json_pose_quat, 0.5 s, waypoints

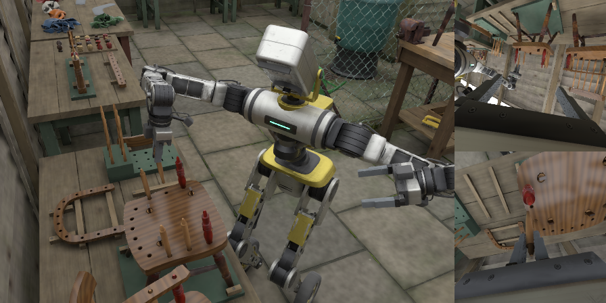R 420 -256 400, 13 -8 -99, 52 85 0, 15. L 254 328 473, 38 -86 -34, 91 41 0, 110. Base. Camera 1049 451 1089, -67 -47 -58, -59 81 3
{"right": {"position": [0.420, -0.256, 0.400], "rotation": [0.075, 0.269, 0.960, -0.023], "gripper": 0.015}, "left": {"position": [0.254, 0.328, 0.473], "rotation": [0.482, 0.445, 0.687, -0.312], "gripper": 0.110}, "base": [0.000, 0.000, 0.000]}

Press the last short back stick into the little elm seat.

{"right": {"position": [0.427, -0.243, 0.379], "rotation": [0.077, 0.268, 0.960, -0.020], "gripper": 0.000}, "left": {"position": [0.254, 0.328, 0.474], "rotation": [0.482, 0.446, 0.687, -0.312]}}
